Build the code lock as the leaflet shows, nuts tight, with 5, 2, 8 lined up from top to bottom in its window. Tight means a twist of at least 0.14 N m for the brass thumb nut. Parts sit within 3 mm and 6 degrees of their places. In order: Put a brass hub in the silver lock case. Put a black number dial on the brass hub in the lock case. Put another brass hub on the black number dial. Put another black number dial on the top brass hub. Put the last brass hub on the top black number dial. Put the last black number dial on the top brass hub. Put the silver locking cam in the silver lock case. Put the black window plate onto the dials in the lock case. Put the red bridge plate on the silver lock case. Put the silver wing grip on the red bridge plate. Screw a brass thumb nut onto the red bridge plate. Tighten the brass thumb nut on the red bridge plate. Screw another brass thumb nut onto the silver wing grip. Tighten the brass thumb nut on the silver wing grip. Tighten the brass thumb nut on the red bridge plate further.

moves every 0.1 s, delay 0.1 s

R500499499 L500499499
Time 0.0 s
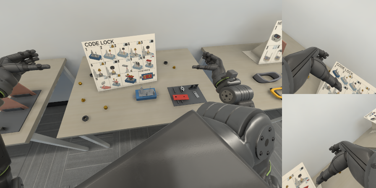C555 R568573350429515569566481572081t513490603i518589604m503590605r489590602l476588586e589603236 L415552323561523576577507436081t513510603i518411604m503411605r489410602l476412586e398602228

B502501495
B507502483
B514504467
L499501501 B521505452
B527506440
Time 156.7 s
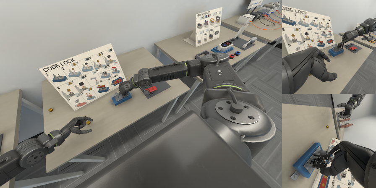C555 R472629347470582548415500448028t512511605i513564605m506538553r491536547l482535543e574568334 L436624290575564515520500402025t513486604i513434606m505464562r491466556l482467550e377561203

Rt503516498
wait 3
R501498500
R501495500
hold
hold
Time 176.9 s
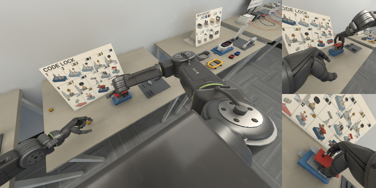C555 R464633347506600503448501585044t512511605i520568606m505568606r492535551l482534547e546571340 L436624290575564515520500402025t513486604i513434606m505464562r491466556l482467550e377561203

Rl500500501
Rr500500502l500500501
hold
Rr500499503l501499502
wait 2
R501494499
R500487499e499487504
R500478499e498477506
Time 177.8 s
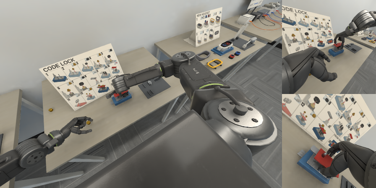C555 R464633347506600503448501585045t512511604i520568606m505568606r492533556l482533550e546570340 L436624290575564515520500402025t513486604i513434606m505464562r491466556l482467550e377561203

R501473500e498470507
R501474500e497474505
R501479500e499478504
R501487500500500500500e499487502
Re499493501
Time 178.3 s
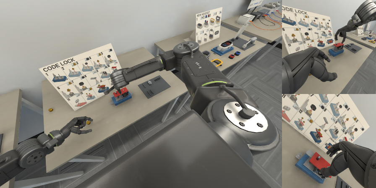C555 R463624347506600503448501585045t512511604i520568606m505568606r492533556l482533550e546560342 L436624290575564515520500402025t513486604i513434606m505464562r491466556l482467550e377561203

R501497499
hold
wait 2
Ri500501500m500499500
Rt500495501i499506501m499491496
Rt500488501i496514501m499475482
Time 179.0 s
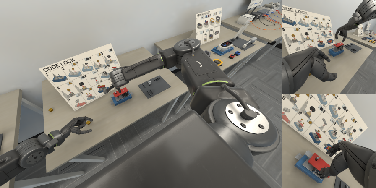C555 R463623347506600503448501585045t512510605i520569606m505566605r492533556l482533550e546560342 L436624290575564515520500402025t513486604i513434606m505464562r491466556l482467550e377561203

Rt500482499i495518499m500471466
Rt501484498i495514497m500479463
Rt500490498i496508498m501492478
hold
Rm500500496
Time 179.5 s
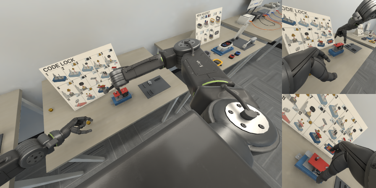C555 R463623347506600503448501585060t513490603i513588604m505536566r492533556l482533550e546560342 L436624290575564515520500402025t513486604i513434606m505464562r491466556l482467550e377561203

hold
R505501503t500505501i500490502
R513503508t500510501i500484502
R526507517500500501500t500512501i500485501
R540511526t500512500i500495500
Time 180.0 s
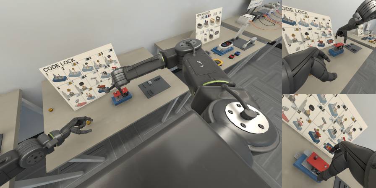C555 R467624349506600503448501585044t513499605i513575605m505536563r492533556l482533550e549560342 L436624290575564515520500402025t513486604i513434606m505464562r491466556l482467550e377561203

R552515534500500502500t500504500i500497500e552499491
R560518539499500502500t500504500i500499500e557498487
R564519542499500502500t500504500i500493500m500500499r500500499l500500499e556496484
R566519543499500502500t500501500i500499500m501500500e551496482
R566519543499500502500t500504500i500496500
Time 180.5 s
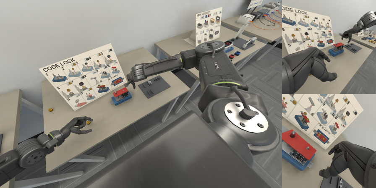C555 R489631365503600501448500585034t513506605i513569605m505536562r492533555l482533550e571559337 L436624290575564515520500402025t513486604i513434606m505464562r491466556l482467550e377561203

R566519543t499500500i500503500
R564519542500500502500t500501500r500500501l500500501
R560517540500500502500t500499500m499500500
R551514533
R539510525
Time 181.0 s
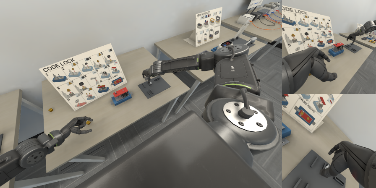C555 R514638382501600500447500585035t512507605i513572605m505536562r492533556l482532550e584559330 L436624290575564515520500402025t513486604i513434606m505464562r491466556l482467550e376561203

R525506516
hold
R505501503
hold
hold
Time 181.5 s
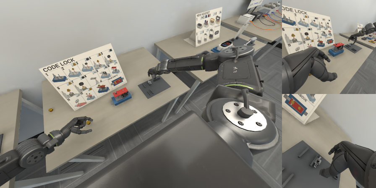C555 R520640386501600501447500585035t512507605i513572605m505536562r492533556l482533550e586559329 L436624290575564515520500402025t513486604i513434606m505464562r491466556l482467550e377561203

hold
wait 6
R496507496499500501500
R493514495
R492520494
R493521495500501500500e489508506
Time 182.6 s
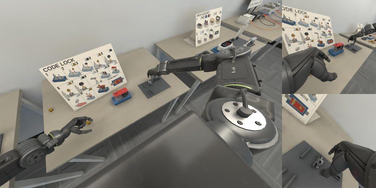C555 R518644385500600500447500585035t512507605i513572605m505536562r492533556l482533550e584560330 L436624290575564515520500402025t513486604i513434606m505464562r491466556l482467550e376561203

R495519496
R498515497
R500510498500500500500
hold
hold
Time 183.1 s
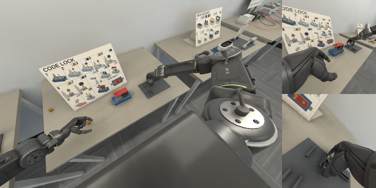C555 R517650384500600499448500585035t512507605i513572605m505536562r492533556l482533550e581563331 L436624290575564515520500402025t513486604i513434606m505464562r491466556l482467550e377561203

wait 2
Rt500505500i500495500
hold
Ri500495500
Rt500504500i500495500
Rt500504500i500495500
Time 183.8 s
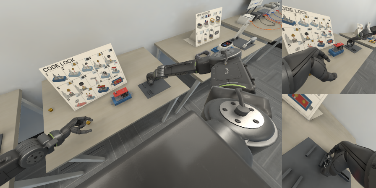C555 R517650384500600499448500585028t513511605i513567605m505536562r492533556l482533550e581563331 L436624290575564515520500402025t513486604i513434606m505464562r491466556l482467550e376561203

Ri500495500
Rt500501500i500499500
Rt500506499i500493499m500500499r500500499l500500499
Rt501512498i501488498m500500497r500500497l501500498
Rt501515497i502485497
Rm500500497l501500498
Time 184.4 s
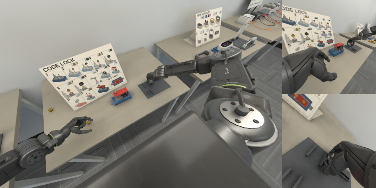C555 R517650384500600499448500585023t513514604i513564605m505536560r492533554l483533549e581563331 L436624290575564515520500402025t513486604i513434606m505464562r491466556l482467550e376561203

Rt501516497i502484496m500500497r500500498l501500498
Rr500500498
Ri501484497m501500497r500500498l500500498
hold
Rm500500497r500500498l500500498
R500498499
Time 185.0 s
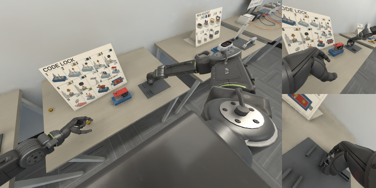C555 R517650384500600499448500585023t513514604i513563605m506536556r492533551l483533546e581563331 L436624290575564515520500402025t513486604i513434606m505464562r491466556l482467550e377561203

R500492499r500500498l500501498
R500485499m500501499
R500479499
R500477499m500501499r499501499l500501499
R500482499
